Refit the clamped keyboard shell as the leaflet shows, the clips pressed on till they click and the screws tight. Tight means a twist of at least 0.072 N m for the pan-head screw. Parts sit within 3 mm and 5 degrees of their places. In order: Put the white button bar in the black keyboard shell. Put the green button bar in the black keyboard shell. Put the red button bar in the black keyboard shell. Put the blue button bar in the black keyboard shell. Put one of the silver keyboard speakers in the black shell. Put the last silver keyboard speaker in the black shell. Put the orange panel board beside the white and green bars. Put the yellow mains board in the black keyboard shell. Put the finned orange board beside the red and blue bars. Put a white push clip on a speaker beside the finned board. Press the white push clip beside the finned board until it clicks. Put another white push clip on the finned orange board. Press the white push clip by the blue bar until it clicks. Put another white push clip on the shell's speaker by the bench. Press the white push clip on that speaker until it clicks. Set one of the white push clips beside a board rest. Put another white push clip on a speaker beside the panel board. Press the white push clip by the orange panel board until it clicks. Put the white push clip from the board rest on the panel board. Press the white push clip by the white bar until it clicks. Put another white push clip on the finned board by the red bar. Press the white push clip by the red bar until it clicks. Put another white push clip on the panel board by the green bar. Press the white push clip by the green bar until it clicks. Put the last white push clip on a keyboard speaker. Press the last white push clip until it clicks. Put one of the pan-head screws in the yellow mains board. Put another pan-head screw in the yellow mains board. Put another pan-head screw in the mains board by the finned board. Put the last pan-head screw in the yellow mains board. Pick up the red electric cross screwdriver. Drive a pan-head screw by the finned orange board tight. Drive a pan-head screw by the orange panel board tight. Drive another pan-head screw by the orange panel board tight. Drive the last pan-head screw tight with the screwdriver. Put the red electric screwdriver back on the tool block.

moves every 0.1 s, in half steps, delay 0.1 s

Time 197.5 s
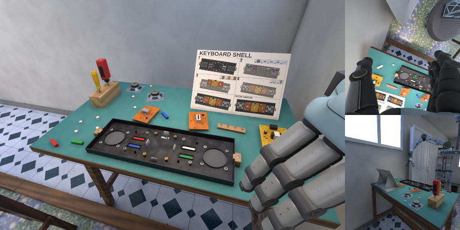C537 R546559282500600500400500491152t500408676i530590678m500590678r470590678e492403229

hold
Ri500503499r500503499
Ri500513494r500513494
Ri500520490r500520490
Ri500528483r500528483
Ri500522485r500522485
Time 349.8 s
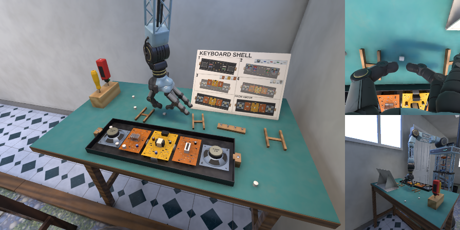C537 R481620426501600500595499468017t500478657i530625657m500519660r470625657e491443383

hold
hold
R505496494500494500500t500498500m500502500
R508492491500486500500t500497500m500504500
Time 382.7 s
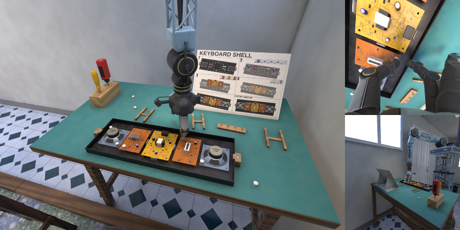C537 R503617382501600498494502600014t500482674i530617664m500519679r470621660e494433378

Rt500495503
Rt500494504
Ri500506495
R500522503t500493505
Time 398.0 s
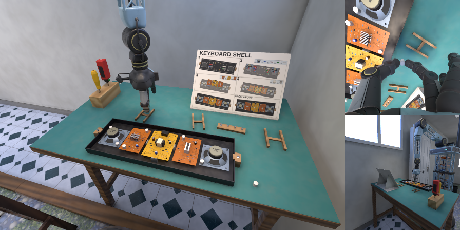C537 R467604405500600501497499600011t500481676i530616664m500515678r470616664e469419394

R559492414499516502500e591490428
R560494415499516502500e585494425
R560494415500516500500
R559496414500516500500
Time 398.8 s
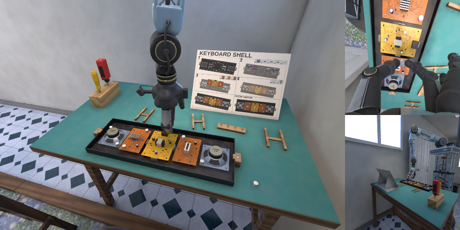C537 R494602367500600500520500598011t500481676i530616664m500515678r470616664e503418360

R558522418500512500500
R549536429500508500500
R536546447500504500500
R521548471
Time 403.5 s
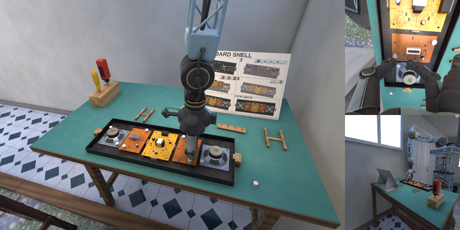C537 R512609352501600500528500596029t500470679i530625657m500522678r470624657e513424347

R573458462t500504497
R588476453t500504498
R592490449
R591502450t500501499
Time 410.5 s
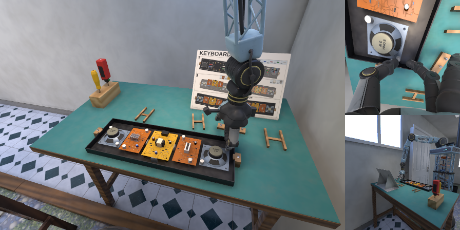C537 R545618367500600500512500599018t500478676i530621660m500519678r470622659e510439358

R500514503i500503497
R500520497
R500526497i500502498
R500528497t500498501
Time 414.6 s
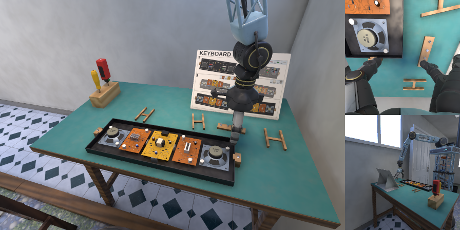C537 R553610376500600500536500593098t500434676i530625657m500555678r470624657e504436366

R513500513500518500500t500509500m500489496
R514502514500518500500t500509500m500488490
R514502514500518500500t500510500m500489486
R513502513501518498500t500510500m500490486
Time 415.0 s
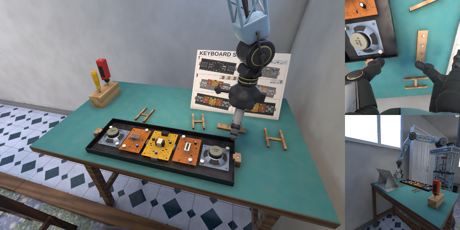C537 R556610379500600500549500587073t500443676i530625657m500539669r470624657e503439369

R513500513501518498500t500509498m500490491
R513502513500518500500t500510494m500490496
R514504514500518500500t500511488m500490499
R513504516500518500500t500511485m500489500
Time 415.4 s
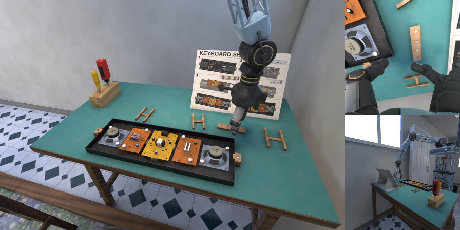C537 R558611382500600500560500580048t500456671i530625657m500527660r470624657e501441372

R513504513500518500500t500510487m500490500
R513504513500518500500t500509493m500495500
R513506513501518498500t500508497m500496500
R513506513501518498500t500506500
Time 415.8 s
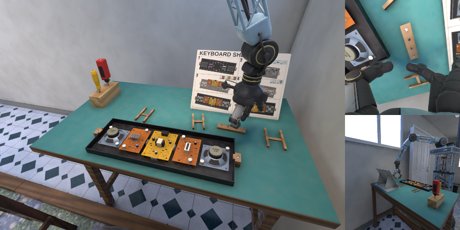C537 R561612385500600500571500570027t500468657i530625657m500518660r470624657e500445374

R513508513500518500500t500505501
R513508513500518500500t500507501
R511508512498518499500t500506500
R509510510500518500500t500506500
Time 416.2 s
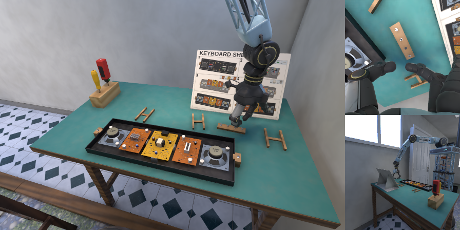C537 R564614387500600500580500560019t500475658i530625657m500517660r470624657e498450376

R511512512500518500500t500505500
R511512512501518498500t500505500
R508514512501516498500t500501499i500498502m500498499r500499501e491524511
R508514509500514500500t500501499i500501500m500499500r500500499
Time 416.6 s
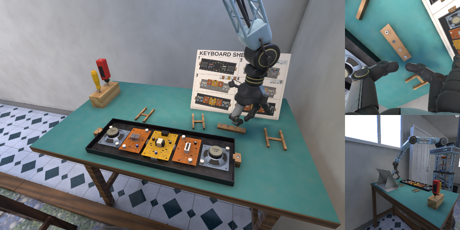C537 R566617390500600500588500548013t500480658i530624657m500516660r470624657e497455378

R508514506500512500500i500500501m500499499
R506518505500510500500t500502500i500500499m500501500r500501499
R506518505501506498500r500503497
R503518503501504498500i500501499r500503497
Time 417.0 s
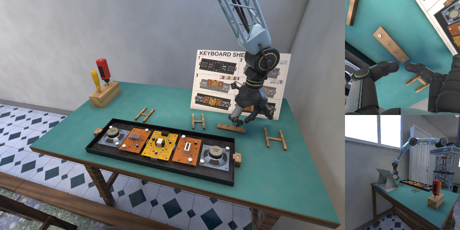C537 R568620391500600500591500542012t500481658i530623657m500516660r470621660e496461379

R502518501r500505496
R502518501r500503497
R500510500r500505496
hold
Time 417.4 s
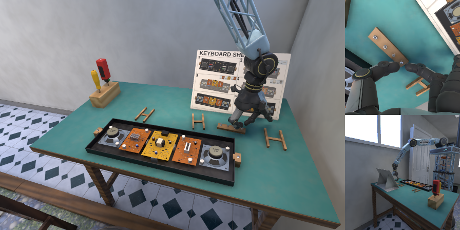C537 R568624392500600500591500541012t500481658i530625657m500517660r470622660e497464378

hold
Rr500501499
R500502500
R500508497
R500512497
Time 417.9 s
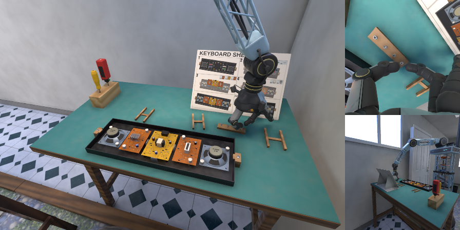C537 R568624392500600500591500541012t500481658i530625657m500517660r470625657e497465378

R500512497
R500510500t500502500m500499500
R500508500t500505500m500495500
hold
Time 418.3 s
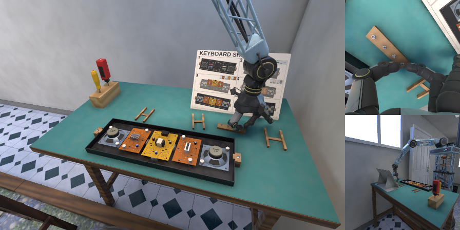C537 R568627391500600500591500541011t500482658i530625657m500516660r470625657e497467377

Rt500504500m500495500
Rt500504500m500495500
Rt500499500m500499500
Rt500499499i500497503m500499499r500497502
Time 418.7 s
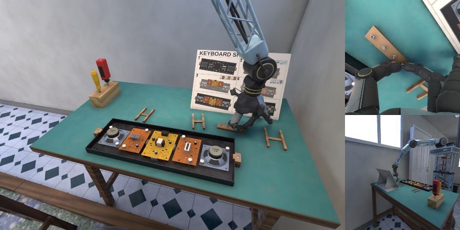C537 R568627391500600500591500541002t500486658i530625657m500512660r470625657e497467377

Ri500495505r500496504
Rt500502499i500494505m500498499r500494505
Rr500495504
Ri500498501
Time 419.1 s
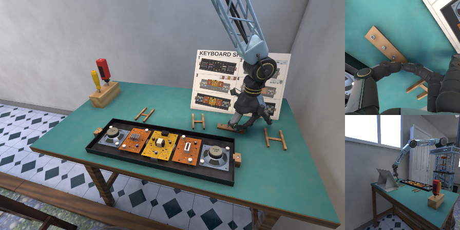C537 R568627391500600500591500541002t500485657i530619662m500511659r470620661e497467377

Ri500497502r500497502
hold
hold
R497502500
hold
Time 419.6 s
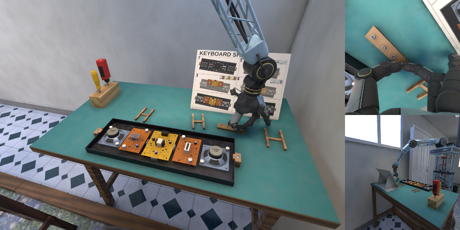C537 R568627391500600500591500541002t500486658i530616664m500511660r470616664e497467377

hold
hold
R498480499
R493456499
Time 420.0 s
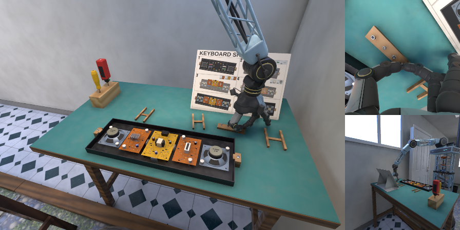C537 R568627391500600500591500541002t500486658i530616664m500511660r470616664e497465378

R476438498
R448436493499498502500
R422442490499494502500
R405456489499494502500e471412520
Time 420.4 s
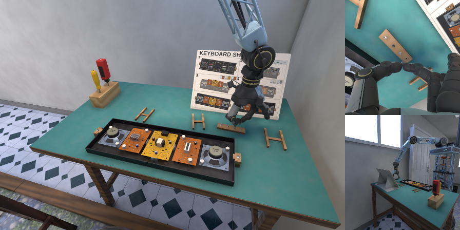C537 R560614390500600500591499542002t500486658i530616664m500511660r470616664e494446380

R397468487499494502500
R394478487499492502500
R392484486499492502500
R392490486499492502500
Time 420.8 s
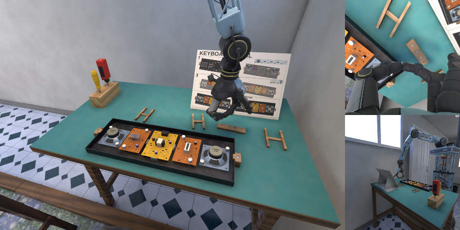C537 R537607387501600500588499547001t500486658i530616664m500511660r470616664e490430381

R391496487499492502500
R391502487499492502500
R392512486499492502500
R397522487499492502500
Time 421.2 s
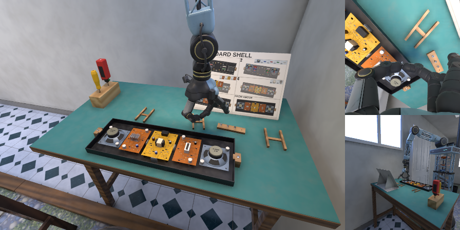C537 R513607384501600500585499552001t500486658i530616664m500511660r470616664e491424378

R410538490
R427552491500498503500
R457554493
R484546497
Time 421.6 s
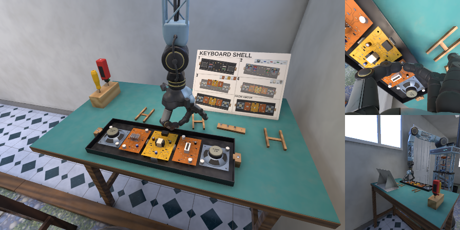C537 R495616382500600499584500555001t500486658i530616664m500511660r470616664e497432375

R496526499
hold
hold
hold
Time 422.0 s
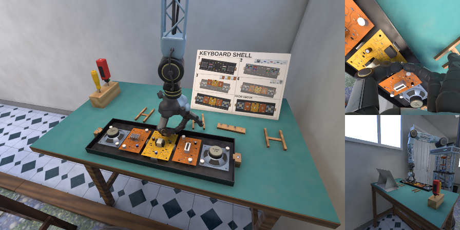C537 R494620382500600500584500555001t500486658i530616664m500511660r470616664e498436375

R501504498
R501510498
R500512497
R498510499
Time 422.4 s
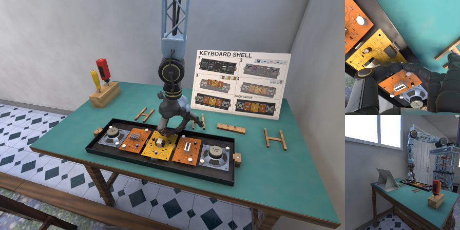C537 R494622382500600500584500555001t500486658i530616664m500511660r470616664e498437374

R500506500
R500504500
hold
hold
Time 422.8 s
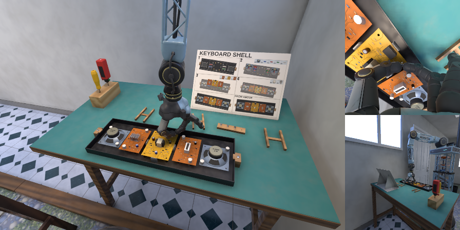C537 R494623381500600500584500555002t500486658i530616664m500511660r470616664e499438374

hold
R500500500t500501500m500499500
R500502500t500500501m500499500
Rt500499500m500501500
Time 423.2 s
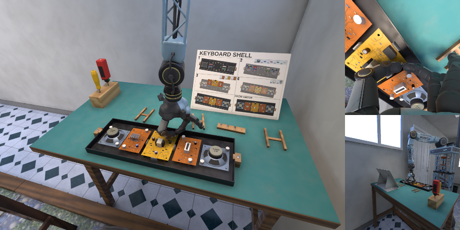C537 R494623381500600500584500555001t500486658i530616664m500511660r470616664e499439374

hold
Rt500497500i500501499m500503500r500501499
Rt500496500i500502498m500504500r500502498
Ri500505497m500504500r500504497
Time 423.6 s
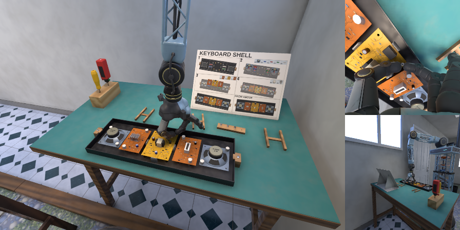C537 R494623381500600500584500555005t500484658i530616664m500513660r470616664e499439374

Ri500506496r500506496
R500496500i500505496r500506496
R502480501i500503497r500504497
R507460501i500502498r500502498
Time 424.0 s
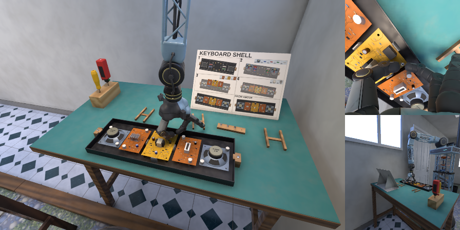C537 R494623381500600500584500555011t500482658i530622660m500516660r470623658e498437374

R526444506500504500500i500505496
R554440513500508500500
R580450520500516500500i500503497r500503497
R593466523500520500500e453482544
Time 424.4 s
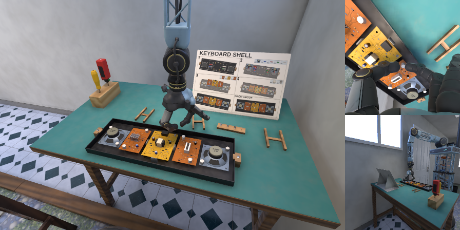C537 R503611383500600500586500551011t500482658i530624657m500516660r470622659e493426377

R599482525500522500500e452506551
R602494527498522499500e467530543
R603502526498522499500e476542535
R605508524501522498500
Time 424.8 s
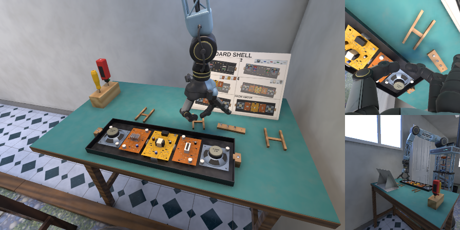C537 R524608389500600500593501536011t500482658i530624657m500516660r470622659e485431386

R602518525501522498500
R597530524500522497500
R583546522500518497500
R568556518501512498500
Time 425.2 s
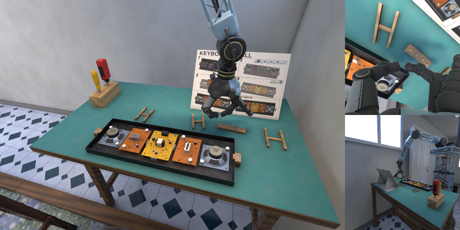C537 R546613395500600499598501520011t500482658i530625657m500516660r470622659e486448389

R542556509501508498500
R519546503
R504526501
R500508500
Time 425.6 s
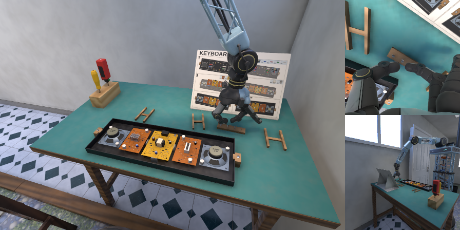C537 R554623397499600499599501515011t500482658i530625657m500516660r470622659e488460387

hold
hold
R498506499501500498500
R498512499
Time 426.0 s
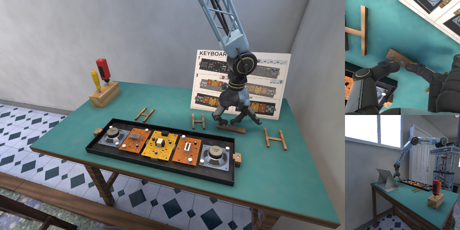C537 R554624397500600500599500515011t500482658i530625657m500516660r470622659e488460387

R498514499
R500512500t500502500m500498500r500503498
R500506500t500505500m500495500
R500502500
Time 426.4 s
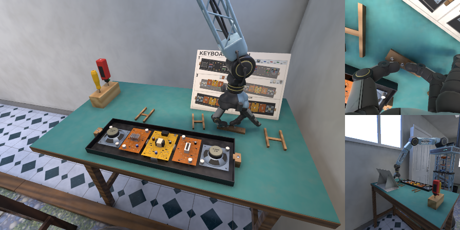C537 R554627396500600500599500515009t500482658i530625657m500515660r470623658e488462387

Rt500504500m500495500
Rt500504500m500495500
Rt500500499i500499501m500498499r500499501
Ri500496504r500496504
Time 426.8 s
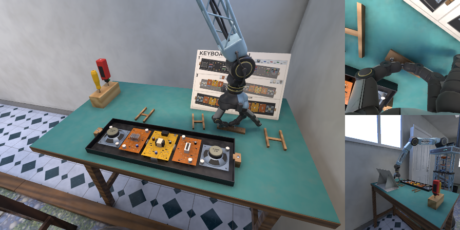C537 R554627396501600500599499515002t500486658i530625657m500512661r470624657e488462387

Ri500494505r500494505
Rr500494505
hold
Rt500501500i500497502r500497502
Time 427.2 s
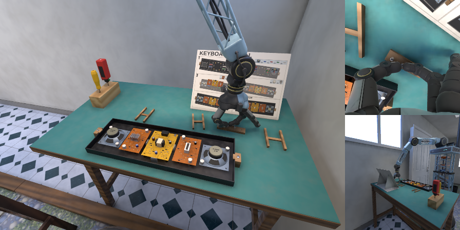C537 R554627396501600500599499515002t500485657i530619662m500511660r470619662e488462386

R500498500
R500480500e494486508
R497460497i500499501
R479444488500498500500m500498500
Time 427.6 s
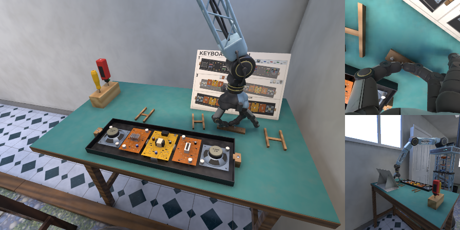C537 R554624396501600500599499515002t500486657i530616663m500511660r470616664e488458387

R459438474500496500500i500499501
R441444461500494500500m500498499
R426456452500492500500t500501500
R417468447498490499500
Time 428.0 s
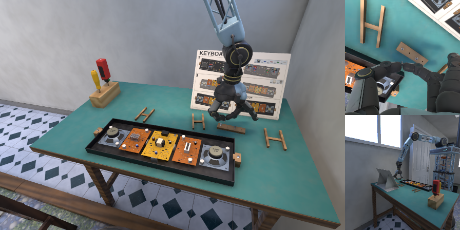C537 R544612390502600501598498518001t500486658i530616664m500510660r470616664e488438385

R414476444498490499500
R414484444500490500500t500502499
R415490445500490500500
R421494448500490500500
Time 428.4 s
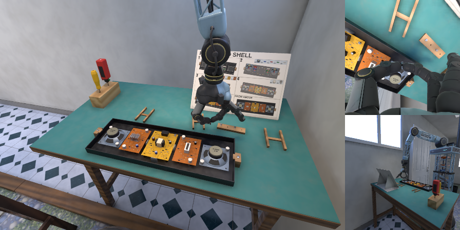C537 R525607378504600501596496526001t500486658i530615665m500510660r470616664e497424371

R426496452499492502500
R423500452499492502500
R417504449500490500500
R415510445503490500500
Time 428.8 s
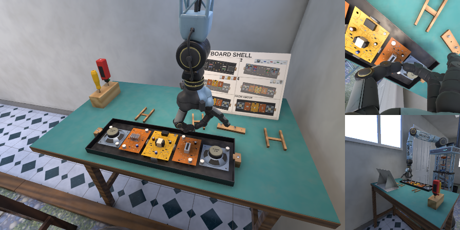C537 R508606368505600501594495533001t500486658i530615665m500510660r470616664e510422351

R414518444503490500500
R420532449500492500500
R431546461500494500500
R451552472
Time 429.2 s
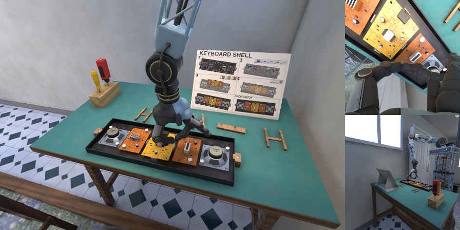C537 R491611356506600502592494539001t500486658i530615665m500510660r470616664e519434336

R476548482
R494536492
R500518500
hold
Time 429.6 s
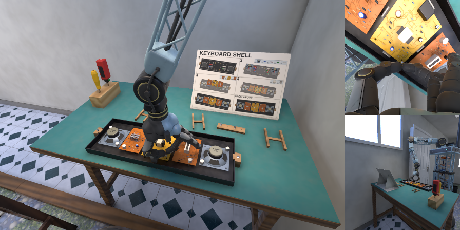C537 R486620353505600502591494540001t500486658i530615665m500510660r470616664e522444334

R500498500
hold
hold
R501504498
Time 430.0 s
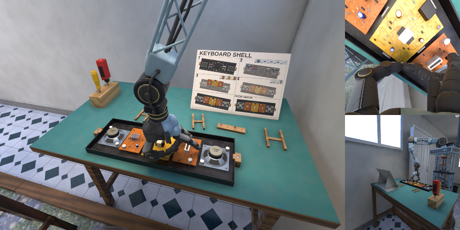C537 R486620353505600502591494540001t500486658i530615665m500510660r470616664e521444334

R500508497
R500510497
R498510499
R500508500
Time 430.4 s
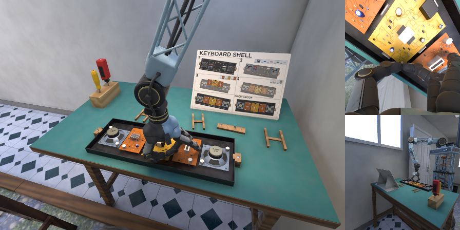C537 R486622353505600502591494540001t500486658i530615665m500510660r470616664e522446334

R500504500
hold
hold
Rt500501499m500499500
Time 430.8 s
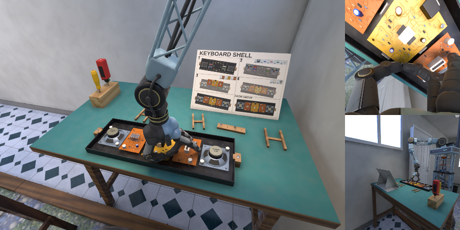C537 R486623353505600502591494540001t500486658i530615665m500510660r470616664e522446334

R500502500
Rt500499500m500501500
hold
Rt500498500
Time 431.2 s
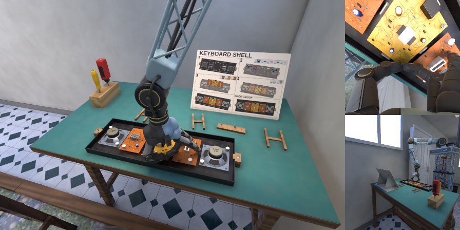C537 R486623353505600502591494540002t500485658i530615665m500511660r470616664e522447334

Rt500496500i500504497m500504500r500504497
Ri500506495m500505500r500506495
Ri500507494r500507495
R500496500i500506495r500505496
R502478501
